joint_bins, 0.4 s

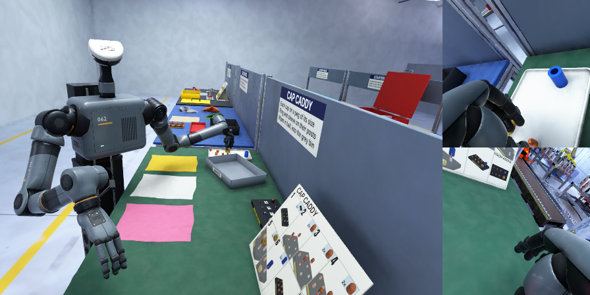R joints 13 27 -7 118 19 -89 21, 568 -273 130, 0 0 -100, 100 0 0, 96, tips 17 -13 122, 29 106 123, 6 107 125, -18 107 121. L joints -19 29 66 90 9 -77 34, 72 812 71, -1 0 -100, 13 -99 0, 21, tips 17 -29 123, 25 -66 124, 6 -68 124, -13 -41 66. Torso joints 667. Base. Camera 1164 -517 665, -62 71 -33, 74 67 6

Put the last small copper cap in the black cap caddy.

128 128 128 128 128 128 128 255 128 128 128 128 128 128 128 128 128 128 128 128 129 127 127 122 127 135 128 34 128 126 128 128 129 128 128 130 128 128 128 127 128 128 128 128
